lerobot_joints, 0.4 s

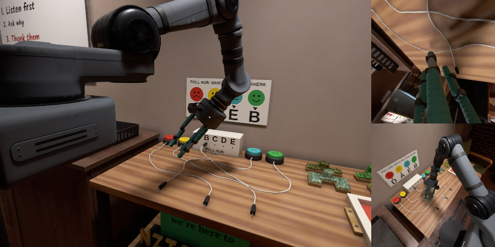R joints 22 1 59 102 21 60 -89, 495 -28 90, -18 59 -79, 25 -75 -62, 45. Torso joints 838. Base. Camera -139 -351 356, 88 41 -24, 43 -90 2
{"j1.pos": 21.6, "j2.pos": 1.5, "j3.pos": 59.2, "j4.pos": 102.5, "j5.pos": 21.1, "j6.pos": 60.3, "j7.pos": -89.4, "grip.pos": 35, "t1.pos": 837.9, "forward.pos": 0.0, "left.pos": 0.0, "turn_left.pos": 0.0}

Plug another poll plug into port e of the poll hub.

{"j1.pos": 20.7, "j2.pos": -5.1, "j3.pos": 63.2, "j4.pos": 92.6, "j5.pos": 2.5, "j6.pos": 71.2, "j7.pos": -99.2, "grip.pos": 35, "t1.pos": 837.8, "forward.pos": 0.0, "left.pos": 0.0, "turn_left.pos": 0.0}
